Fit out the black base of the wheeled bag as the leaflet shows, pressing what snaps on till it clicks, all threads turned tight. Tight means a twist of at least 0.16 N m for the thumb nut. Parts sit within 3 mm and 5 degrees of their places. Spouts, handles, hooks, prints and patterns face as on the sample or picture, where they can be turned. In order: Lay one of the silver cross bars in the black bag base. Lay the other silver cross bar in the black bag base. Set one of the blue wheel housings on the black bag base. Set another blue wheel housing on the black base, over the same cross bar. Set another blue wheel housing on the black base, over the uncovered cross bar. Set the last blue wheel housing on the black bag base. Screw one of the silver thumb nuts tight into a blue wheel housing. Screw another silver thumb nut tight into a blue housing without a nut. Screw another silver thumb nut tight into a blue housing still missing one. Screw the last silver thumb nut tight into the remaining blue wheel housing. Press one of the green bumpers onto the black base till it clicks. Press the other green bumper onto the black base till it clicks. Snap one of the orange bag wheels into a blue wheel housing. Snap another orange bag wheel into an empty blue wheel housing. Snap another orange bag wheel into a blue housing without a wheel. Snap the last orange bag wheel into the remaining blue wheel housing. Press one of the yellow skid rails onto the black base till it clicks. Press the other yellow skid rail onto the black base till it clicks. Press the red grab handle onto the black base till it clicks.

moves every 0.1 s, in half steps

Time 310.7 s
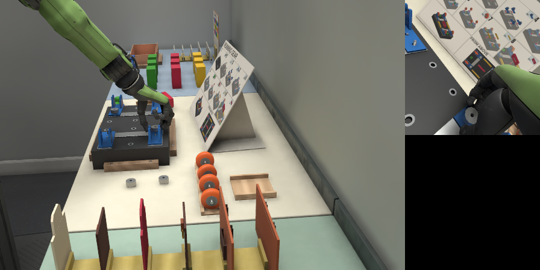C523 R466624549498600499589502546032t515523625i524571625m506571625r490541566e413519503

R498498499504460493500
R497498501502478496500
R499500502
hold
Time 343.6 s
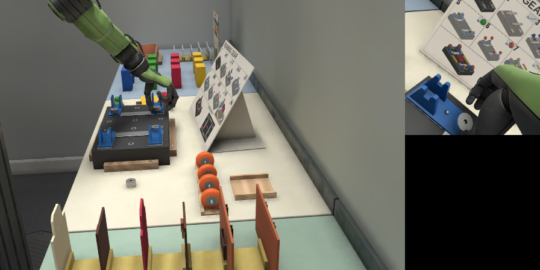C523 R467624592499600499598501521041t513516625i524572625m506572625r490540566e423532531

R506500531501496499500t504505500
R518498525500496497500t503506500
R524500515501496496500t501506499
R527500504501496496500t499506499
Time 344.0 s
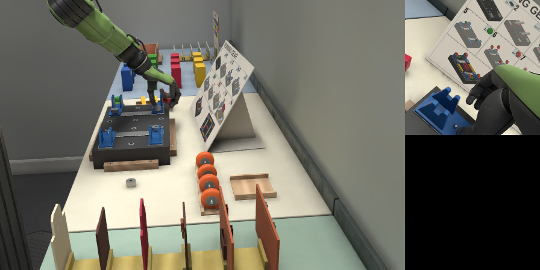C523 R470624598501600500597499524038t519519625i524572625m506572625r490540566e422535534

R525498494500496497500
R521498484500496497500t497503500
R515500476500496500500t496501500
R505500472500496500500t495499500
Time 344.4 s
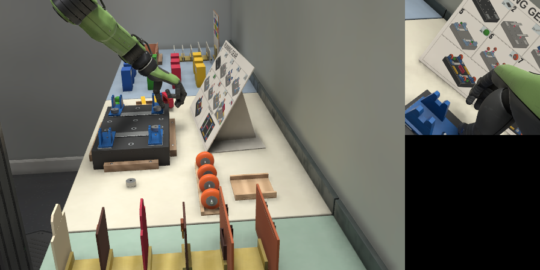C523 R474624596503600500596497527031t518526624i524572625m506572625r490540566e425533533

R494500472500496503500t495497500
R484500476499494504500t495495501
R477502486t497493501
R473502496499496504500t499493501
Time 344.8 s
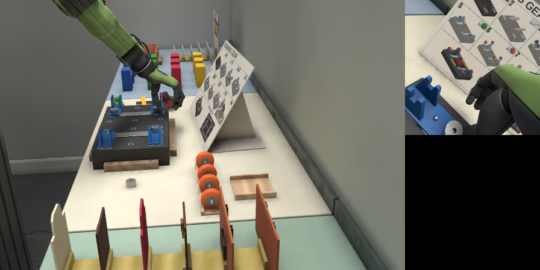C523 R472624590501600500595500530033t512524624i524572625m506572625r490540566e425529530

R472500509500496503500t501494500
R475500518499496501500t503495501
R482498525500496500500
R491498530501496499500t505500500
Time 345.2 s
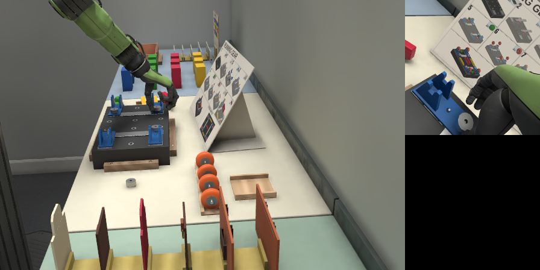C523 R467624593499600499594501533041t511516625i524572625m506572625r490540566e424530530

R504498531501496499500t505503500
R513500527501496496500t505505500
R522500518501496496500t503506499
R527500506501496496500t501507499
